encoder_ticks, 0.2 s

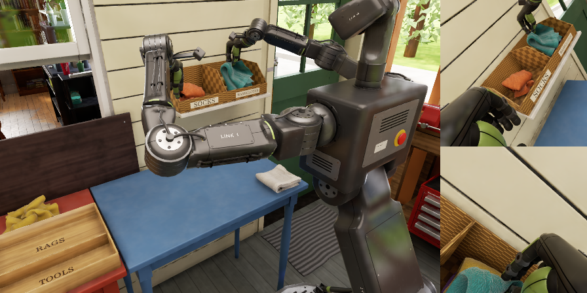R joints 102 10 -77 56 52 -69 48, 714 -46 1244, 32 1 -95, 95 1 32, 2, tips 8 36 124, 23 49 125, 6 57 127, -12 49 122, -28 49 109. L joints 96 82 -61 105 107 -71 -7, 450 341 1250, 23 -15 -96, -79 55 -27, 26, tips 15 -26 124, 21 -67 125, 4 -68 125, -12 -68 122, -28 -70 109. Torso joints 473. Base. Camera -411 733 1536, 75 -48 -46, -54 -84 -2
3211,2163,1168,2681,2641,1260,2589,2,8,36,124,23,49,125,6,57,127,-12,49,122,-28,49,109,3144,2975,1349,3242,3269,1245,1970,26,15,-26,124,21,-67,125,4,-68,125,-12,-68,122,-28,-70,109,473,0,0,2048

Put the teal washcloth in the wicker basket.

3209,2137,1147,2619,2653,1303,2572,0,19,67,109,19,34,117,5,43,120,-12,47,121,-27,50,109,3145,2974,1350,3241,3269,1243,1971,26,15,-27,124,21,-67,125,4,-68,125,-12,-67,122,-28,-70,109,472,0,0,2048
